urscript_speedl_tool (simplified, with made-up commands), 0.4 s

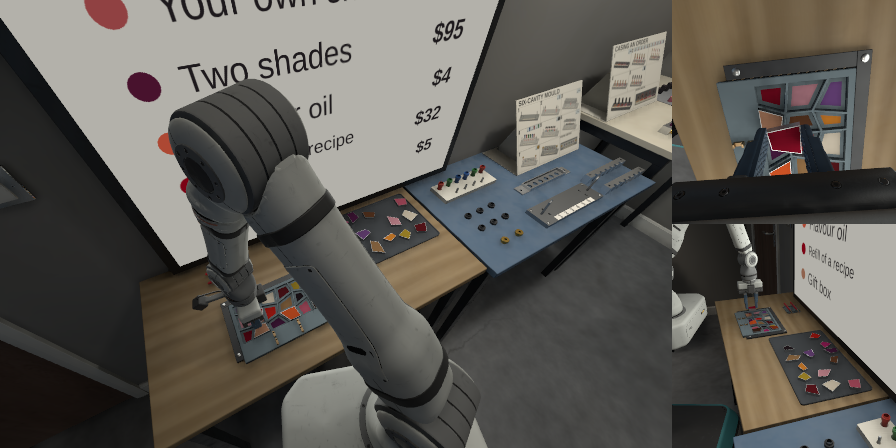R -210 712 318, 1 100 0, -46 0 89, 35. Base. Camera 774, 0 74 67, 100 0 0

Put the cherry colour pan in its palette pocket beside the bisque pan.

speedl(in_tool([0.072, -0.032, 0.048, 0.02, -0.01, 0.26]), a=5)
rq_move(254)
set_base([0.000, 0.000, 0.000])
